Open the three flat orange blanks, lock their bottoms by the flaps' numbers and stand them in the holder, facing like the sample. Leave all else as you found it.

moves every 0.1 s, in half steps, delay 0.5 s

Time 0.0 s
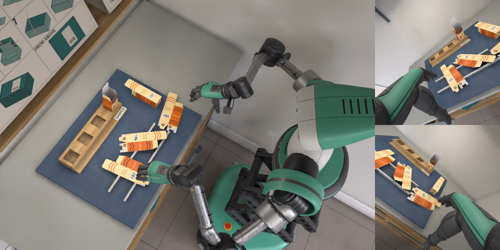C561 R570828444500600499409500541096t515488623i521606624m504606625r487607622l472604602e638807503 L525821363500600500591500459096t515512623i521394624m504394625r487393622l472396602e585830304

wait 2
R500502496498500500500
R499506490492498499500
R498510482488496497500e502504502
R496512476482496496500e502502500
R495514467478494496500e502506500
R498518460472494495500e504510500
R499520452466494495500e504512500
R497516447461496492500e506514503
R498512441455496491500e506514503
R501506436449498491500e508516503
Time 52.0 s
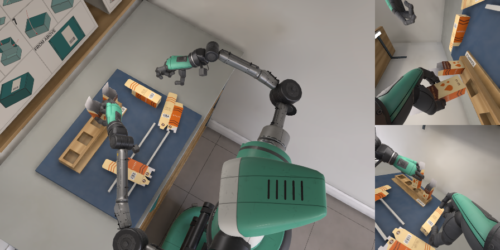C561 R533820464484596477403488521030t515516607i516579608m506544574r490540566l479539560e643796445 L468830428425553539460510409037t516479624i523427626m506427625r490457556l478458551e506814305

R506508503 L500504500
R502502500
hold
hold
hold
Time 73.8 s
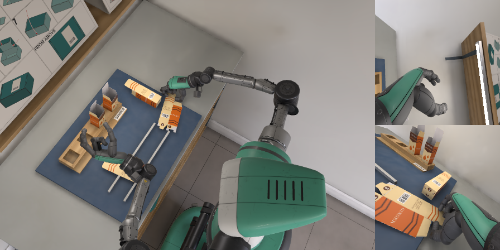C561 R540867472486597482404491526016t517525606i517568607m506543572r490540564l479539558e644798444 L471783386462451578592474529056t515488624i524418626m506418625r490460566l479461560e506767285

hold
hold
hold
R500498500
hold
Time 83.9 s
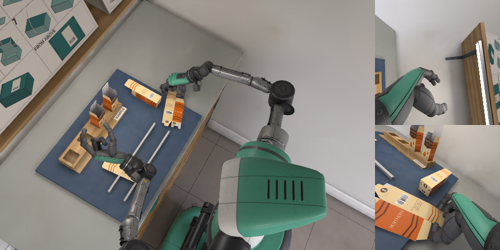C561 R541868476492597478402496521021t517522606i517572608m506544572r490541564l479539558e640801446 L471783386462451578592474529056t515488624i524418626m506418625r490460566l479461560e506767285

R500482500 L499502494
R500470500 L499502492
R500462500 L499502490
R500446500 L497504486500500498500
R496430496498502498500 L496506479498500498500
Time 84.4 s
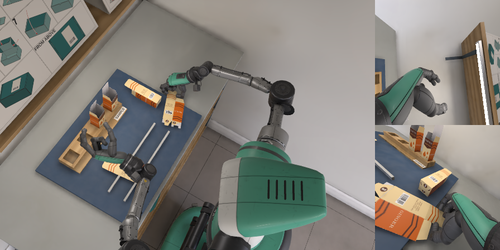C561 R541868476492597478402497521020t516522606i517571607m506544572r490541564l479539558e640801446 L471783386462451578592474529056t515488624i524418626m506418625r490460566l479461560e506767285

R478418476493516491500 L493508471496500496500
R456414457489532489500 L489508467496500496500
R435418443490542501500 L489508471497500494500
R426424438492546515500 L490506481496500496500
R422432434491544527500 L493502491496500496500
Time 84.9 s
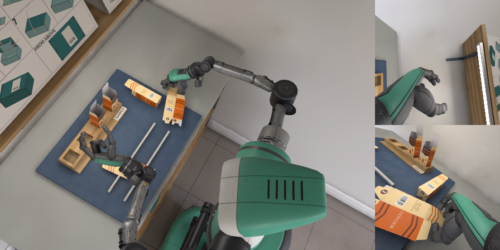C561 R541858476492597478402497521020t516522606i517571607m506544572r490541564l479539558e642799445 L470784384461451578592473529056t515488624i524418626m506418625r490460566l479461560e505767283

R420434434488542537500 L494500495
R421438432484538541500 L494498499498500498500
R421438430480536542500e471512509 L494498499498500498500
R421440430477534544500e461512510 L494496501
R421440430475534548500e449524509 L494496501498500498500
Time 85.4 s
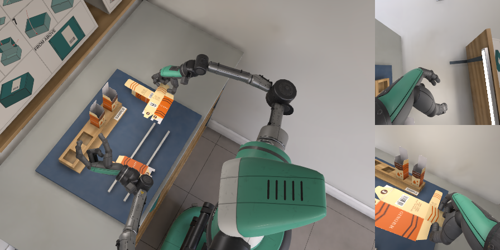C561 R526837464482595475414497551020t516522606i517571607m506544572r490541564l479539558e639799446 L468786377459456580591470530056t515488624i524418626m506418625r490460566l479461560e505767275

R423444428473532548500e433538507 L494498503
R425444428469530549500e423542504 L494494503498500498500
R425444428469526549500 L495498506
R425444428467524549500 L495494506
R425446428465524549500 L495496506498500498500
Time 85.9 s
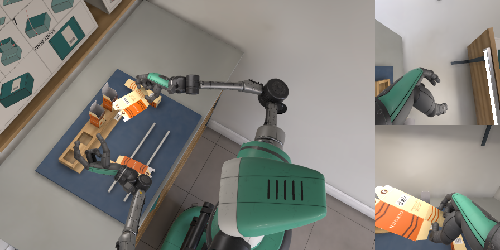C561 R504820447441577475440480578020t516522606i517571607m506544572r490541564l479539558e633802448 L466786377459458581590469530056t515488624i524418626m506418625r490460566l479461560e505767274

R427448428467522549500 L495496508
R425450424474516540500e379548447 L495494508
R426454422481510526500e383526442 L495496508
R435462429491506513500e401506446 L497496508
R448474442e426498456 L497496506
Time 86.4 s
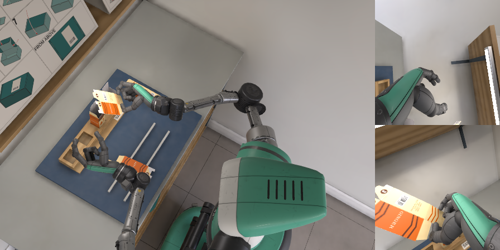C561 R480803426408533479473486595020t516522606i517571607m506544572r490541564l479539558e605817446 L465785379458460581590467530056t515488624i524418626m506418625r490460566l479461560e506766274

R467482465500500502500e454494473
R484490482e477496486 L500498502
R495496493
hold
hold
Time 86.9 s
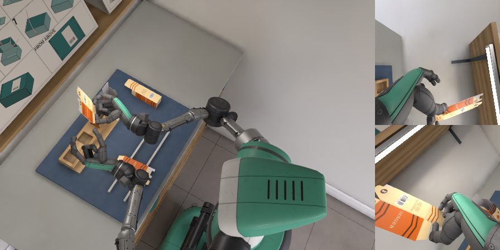C561 R463792409402510484484495599020t516522606i517571607m506544572r490541564l479539558e581824435 L463784381458460581589467531056t515488624i524418626m506418625r490460566l479461560e506766276

hold
hold
Rt500502500i500498500m500500499r500500499l500500499 L497498508506504505500
Rm500500498r500500498 L492498517511508509500
R500500500500498500500m500500498l500500498 L483500524513514513500
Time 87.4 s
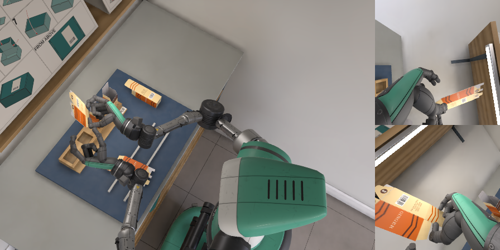C561 R460791405402510484484495599020t516522606i517571607m506544572r490541564l479539558e575823431 L463784381458460581589467531056t515488624i524418626m506418625r490460566l479461560e506766276

R498500500500496500500m500500498r500501498 L473502525513520513500
R494502499498484498500t500503499i500498499 L464506520513526511500
R490502499494470495500 L459510512511528511500
R488502501492462495500 L465508506509528511500e482548480
R488502501492460497500 L475506506507528509500
R488502501494460497500 L481504504507526509500
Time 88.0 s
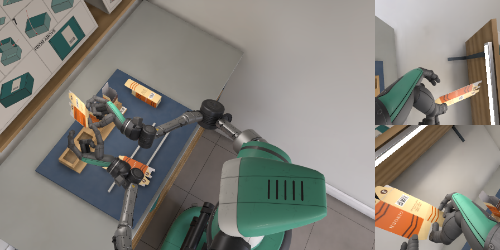C561 R459791405402510483482495598019t516523607i517571607m506544570r490541562l478540556e575823431 L460783386469450581594473519056t515488624i524418626m506418625r490460566l479461560e504770278

R488502499494460497500 L483502506507526509500
R488502499494458495500 L481502508507526509500
R488504499492460495500 L481502508505526509500
R490502499492462497500 L483502508503524508500
R490502499494466497500 L485502509503522508500
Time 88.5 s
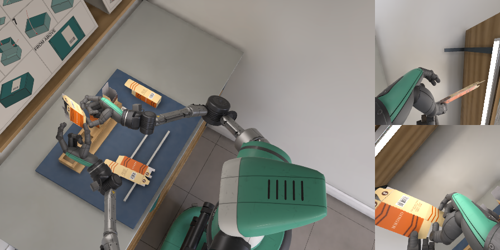C561 R456792404412511453453501588019t516523606i517571607m506544569r490541561l478539556e581821436 L453785388494441581598481493056t515489624i524418626m506418625r490460566l479461560e500780276

R490500503494470497500e492466503 L487500511503522508500
R487500505494470495500e479498490 L487498511503522508500
R488502501496470496500e466528476 L487498509503520506500
R488502497496468498500 L492494503502508504500
R490502497494468497500 L498482496502496500500
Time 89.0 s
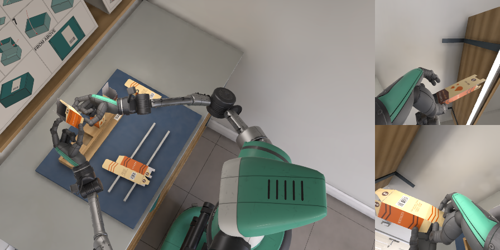C561 R454793402434509425426508567019t516523606i517571607m506544569r490541561l478539556e583811440 L450785391517438577595489471056t515489624i524418626m506418625r490460566l479461560e499786278

R494500495496474500500 L501468490504488496500
R496498496498484500500 L499464492509486495500
L496472496508490497500
R500498500500498500500 L494488499506494497500
hold
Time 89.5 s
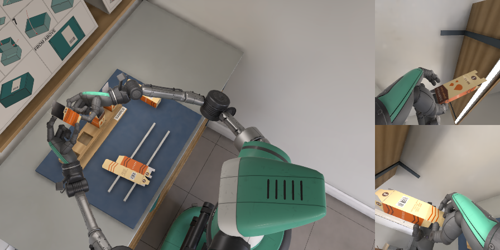C561 R452793402455507411412513545019t516523606i517571607m506544569r490541561l478539556e577814436 L447784392529438573591495459056t515489624i524418626m506418625r490460566l479461560e499788283

R500500500
L500498498
hold
hold
hold
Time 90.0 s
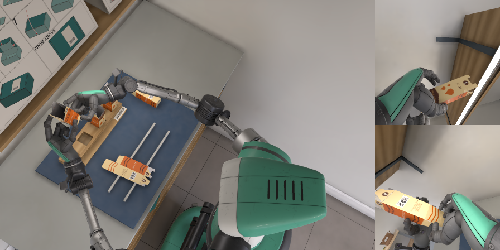C561 R452793401465506406407514535019t516523606i517571607m506544569r490541561l478539556e572816432 L446778391520433571594493467056t515489624i524418626m506418625r490460566l479461560e499787281

hold
L504498498t500494500i500505500m500506500
L506498499t500489500i500511500m500511500
L508498497t500496500i500502500m500502500
L508500497500498500500t500490498i500504499m500504499r500499498l500500498
Lt500498500i500504500m500504500r500499500l501500500
Lt500497500i500505500r500500501
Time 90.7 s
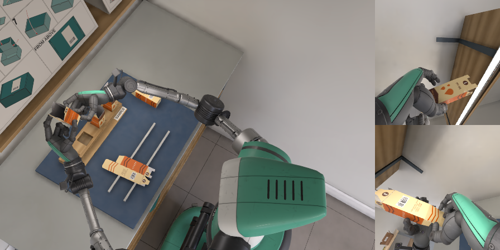C561 R452793401465506406408514535019t516523606i517571607m506544569r490541561l478539556e572816432 L446778391520433571594493467056t515488624i524418626m506418625r490460566l479461560e499787281

Lt500496500i500502500m500502500r500500501
Lt501486497i499503499m500503498r500500498l500500498
Rt501502500m500500499l501501499 Lt502479495i499507498m500507497r500500497
Lr500500497l500500497
Lt501481495i499511498m499511497r500500497
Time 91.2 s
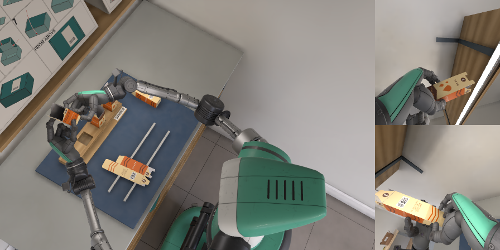C561 R452793401465506407408514535019t516523606i517571607m506544569r490541561l478539556e572816432 L448778390519433571594493468040t515480624i524426626m506426626r490459565l479461559e499787280

Lr500500497l501499498
Ri500498500 Lr500500497l501499498
Rt500501500i500499500 Lr500500497l500499498
Rt500499500i500501500
R500500498t500498500i500502500 Lr500499497l500500498
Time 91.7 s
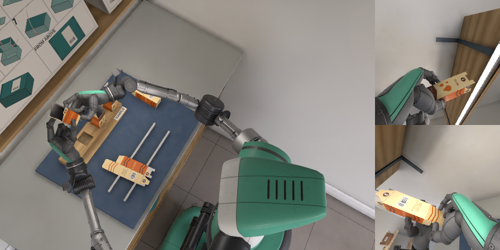C561 R452793401465506407408514535019t516523607i517571607m506544568r490541561l479540555e572816432 L448778390519433571594493468037t516478624i524426625m506426625r490460562l479461556e499787280

Rt500497500i500503500
Rt500497500i500503500 Ll500499498
Rt499494501i499506500m500500503r500500502l500500502
Rt499495500m500500505 Lr499499499l500499499
hold
Rt500499500m500500503r500500502l500500502
hold
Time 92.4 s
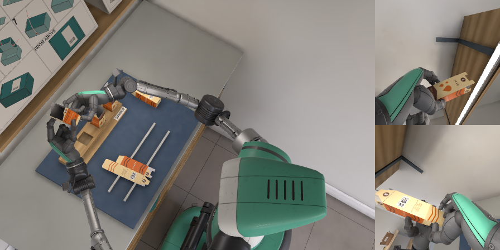C561 R452793401465506407408514535022t516521607i517573607m506544568r490541561l479540555e572816432 L448778390520433571594493468037t515478624i523426625m506426625r490459557l479459553e499787280

hold
R502498500r500499501l500499501
R502498502
R502498504r500499501
R503498510l500500501
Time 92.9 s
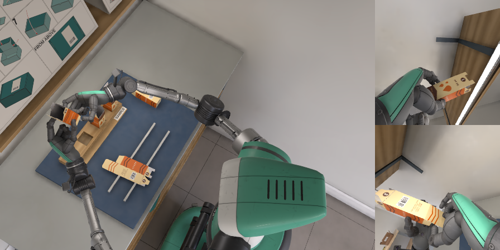C561 R452793401465506407408514535030t516516607i516578607m506543574r490541564l479540558e572816432 L448778390520433571594493468037t515478624i523426625m506426625r490458556l478458551e499787280

R508498517
R513498531
R516496542
R517496546
R516498540
R509498525
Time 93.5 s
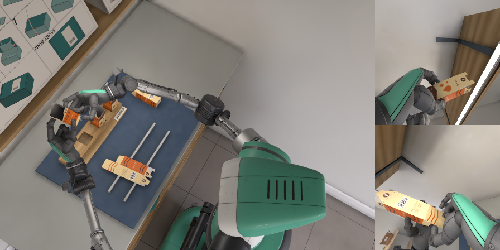C561 R452793403465506407408514536030t516515607i516578607m506543574r490540566l478539560e573816432 L448778390520433571594493468037t515478624i523426625m506426625r490458556l478458551e499787280

hold
hold
hold
hold
Rt501498504i500503506m500500505 Lt500481495r500499500
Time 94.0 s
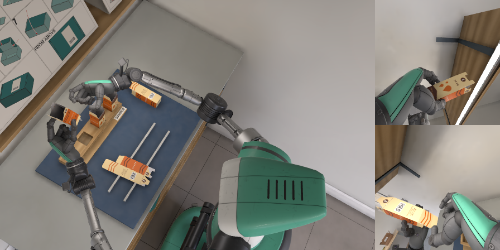C561 R456793412465506407408514535030t516515607i516578607m506543574r490540566l478539560e575816434 L448778390520433571594493468037t515478624i523426625m506426625r490458556l478458551e499787280

Rt502491512i502512514m499502521
Rt501482516i504520516m499523542
Rt497478511i504518510m500555543
Rt499484503i506512502m501553526
Rt499491499i505505499m501537507
Rm501516500
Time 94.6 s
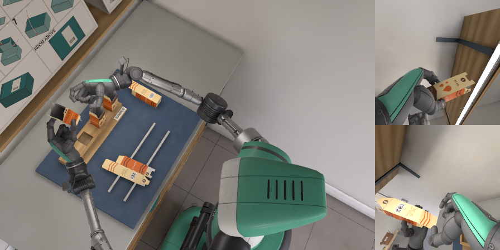C561 R456792413465506406407514535033t516514610i516581612m506543578r490540566l478539560e575816434 L448778390520433571594493468037t515478624i523426625m506426625r490458556l478458551e499787280

Ri501503499
hold
Rt500506502i500501500m500499500
R506496505506498503500t500512501i500494500m500493499 L499496492500500504500
R511494509511496507500t500515501i500489500m500489500 L496496479497500508500e501490488
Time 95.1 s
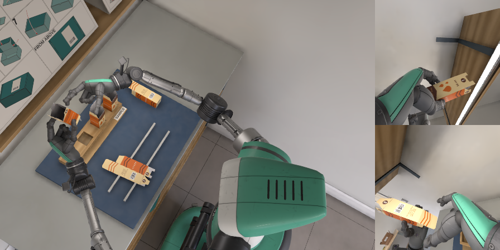C561 R456792412465506406407514535096t515489623i523602626m506604626r490540566l478539560e575816434 L448778390520433571594493468037t514478624i523426625m506426625r490457556l478458551e499787280

R519488508524490519500t500511500i500489500m500488500 L500494476497498514500e504484484
R526484503537484530500t500510500i500489500m500487501 L508492479494498521500e501488488
R530480497547482535500t500512500i500488500m500488500 L514494483493496525500
R535476495546482537500t500513500i500489500m500488500 L514494483493496527500
R539474492546482537500t500510500i500489500m500488500e511490511 L514496485493496527500e498510482
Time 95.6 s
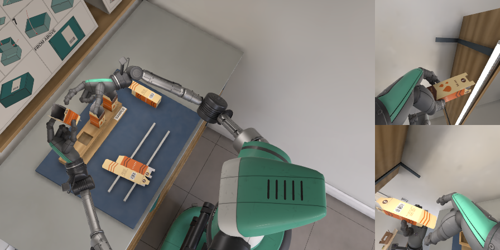C561 R457792413466508406407512535087t515497625i523598626m506601625r490540566l478539560e575816434 L447778389521433571595495468037t514478624i523426625m506426625r490457556l478458551e499786280

R541472490546484537500t500509500i500488500m500488500 L513494487495494528500
R544470486546484539500t500509500i500488500m500487500 L515496489495494528500t502480495
R546468485544482541500t500510500i500487500m500487500 L517494492495494528500
R548468483544482541500t500510500i500494500m500494500 L517498494495494528500
R548466481544484539500t500505500i500495500m500495500 L517498496495492528500
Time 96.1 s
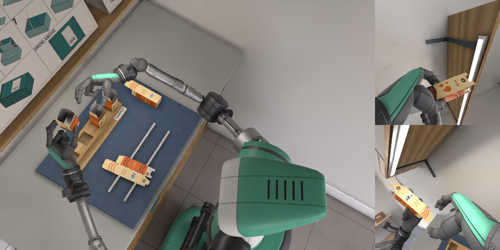C561 R464788413474532409405475519049t515516625i523580626m506581626r490540566l478539560e575814434 L450777385531443576595512470037t514478624i523426625m506426625r490457556l478458551e499784276

R548466481544484539500t500501499i500497499m500498499 L517498496497492528500
R548466481544484541500t500506498i500495499m500494498r500500499l501500499 L516498498497492528500
R546466479542484542500t500502500i500500499m500499500r500500501l501500500e515492510 L516500502497492528500
R546468479542484542500i500501500 L516500504497490528500
R544468478542484540500 L517500506497490528500
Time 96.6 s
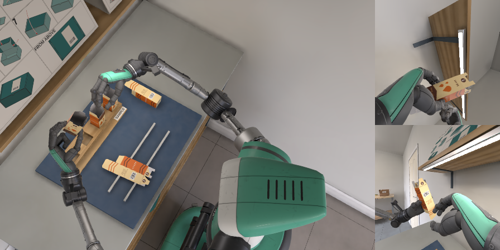C561 R476782410470557424420442488018t515530625i524563626m506564626r490540566l478539560e579813437 L454777383539455580591534475037t514478624i523426625m506426625r490457556l478458551e499784273

R543470476542484540500t500499500 L517500506497490528500t503481495m500510497
R539470476542484542500 L515500508497488528500e498508500
R536474478542484542500 L515502510499488528500e498514498
R532476479540484542500 L515502512499488528500
R528478479540482542500 L516502516499488528500
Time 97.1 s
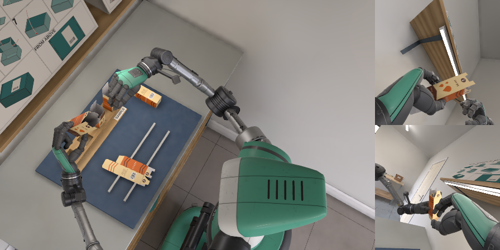C561 R487773406454570444449428452013t515533624i524561625m506561625r491540566l479539560e583812440 L459777383542468585581556481037t514478624i523426625m506426625r490457556l478458551e500784273

R524480480540482542500 L516500518499488528500
R520484482540484544500e498494500 L516504518497486526500
R514488483540484544500e498496500 L516504520499486526500
R508492485540484542500e494498497 L518502524499486528500
R499498486535486536500 L515502526498490520500
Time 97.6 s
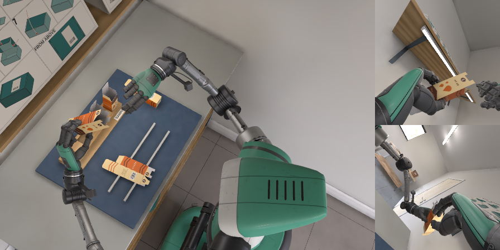C561 R497766400432564464488442419014t515532624i524561625m506561625r491540566l479539560e584810441 L463778386539481590564576489037t516478624i523426625m506426625r490457556l478458551e499785274

R493500487525490527500 L513498526499494510500
R491502487513494515500 L510498523500498504500
R491502491 L508498519
L505498511
R498500500
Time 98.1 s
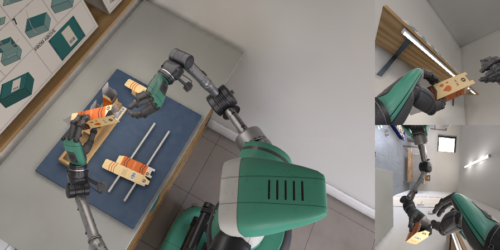C561 R499763397417548473515472405014t515532624i524561625m506561625r491540566l479539560e583810440 L467780391532490594547588494037t516478624i523426625m506426625r490457556l478458551e499785277

Lt501480495
hold
hold
R500506484504510498500
R497512472508520497500
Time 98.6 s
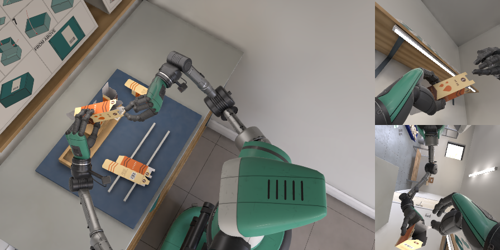C561 R497763395413542473521482404014t515532624i524561625m506561625r491540566l479539560e581810439 L468779396530491595545589494037t516478624i523426625m506426625r490457556l478458551e499786280

R489514471506516497500
R480516480
R471518489 Lt501481496
R468518499
R477512512
R487508525
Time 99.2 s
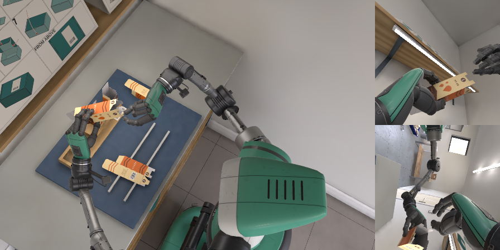C561 R496765391412544483512485402014t515532624i524561625m506561625r491540566l479539560e582810440 L468779396530491595545589494037t515478624i523426625m506426625r490457556l478458551e499786280

R493506527 Lt501481496i499509499m500509498
R494506523
R495504514
Lt501483496i499508498m500508498
Lt502485496m500507498
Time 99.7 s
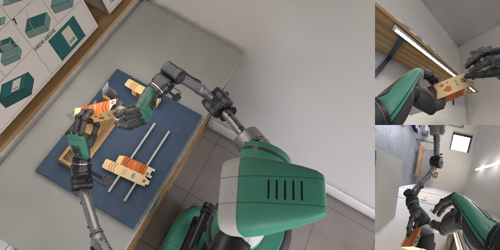C561 R489769392412545483511485402014t515532624i524561625m506561625r491540566l479539560e579811438 L468779396530491595545589494037t515478624i523427625m506427625r490457556l478458551e499786280

Lt502486497i500507498
hold
Lt502483496i499508499m500508498
Lt502481496
Li499509499
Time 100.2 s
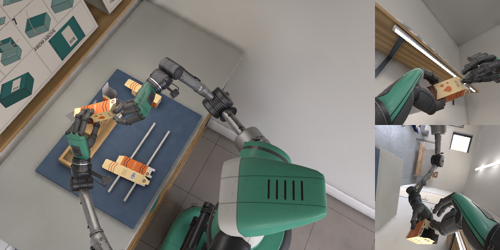C561 R488770395412545483511485402013t515533624i524561625m506561625r491540566l479539560e580811438 L468779396530491595545589494037t514478624i523427625m507426625r490457556l478458551e499786280

hold
Lt502483496
Lt502484496i499508498m499508498
R496502502 Lt501485497
R488504503 Lm499507498
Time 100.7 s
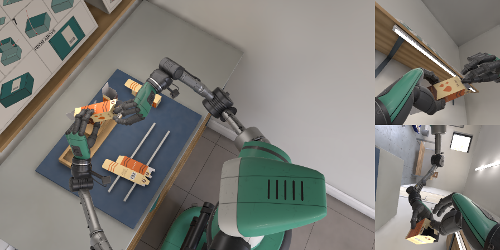C561 R488770395412545483511485402014t515533624i524561625m506561625r491540566l479539560e580811438 L468779396530491595545589494037t515478624i523426625m507426625r490457556l478458551e499786280

R486506503 Lt501484496m500508498
R490504501 Lt502483496
R504486500504506500500
R520460502506512501500 Lt502482496i499509499
R517446506506512501500
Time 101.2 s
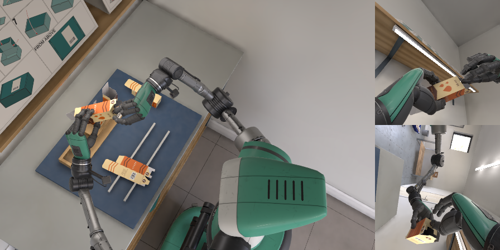C561 R488770395412545483511485402014t515533624i524561625m506561625r491540566l479539560e580811438 L469779396530491595545589494037t515478624i523426625m506426625r490457556l478458551e499786280

R501452512
R484472516e490472497
R478494518 Lt501484496i500508498
R487512513
R504520502
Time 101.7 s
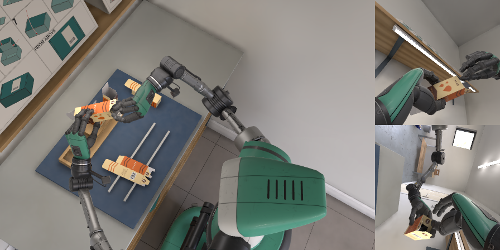C561 R488766396411545489506488401014t515532624i524561625m506561625r491540566l479539560e579809438 L468779396530491595545589494037t515478624i523426625m506426625r490457556l478458551e499786280

R510522497500500500500
R508520497 Lt501482496
R502520498
R496518498
R505514494
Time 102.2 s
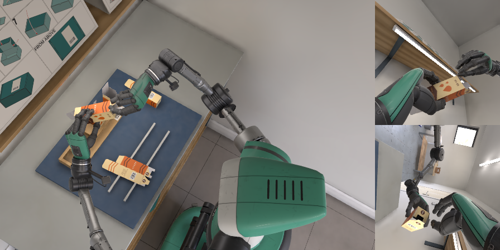C561 R485764400411545491505488401014t515532624i524561625m506561625r491540566l479539560e578805438 L468780396530491595545589494037t515478624i524426625m507426625r490457556l478458551e499786280

R523508490 Lt506483496m499510497
R536512484
R534524479t504500501
R529534487 Lt508482497
R524538500t502501500 Lt505481496i499507499
